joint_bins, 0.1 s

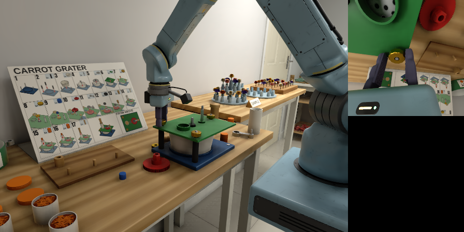R joints -52 36 -37 110 17 51 -39, 488 203 108, 0 0 -100, -40 92 0, 37. Torso joints 507. Camera -3 691 328, 64 -72 -28, -75 -67 2

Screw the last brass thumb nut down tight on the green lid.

137 124 140 130 119 123 96 133 128
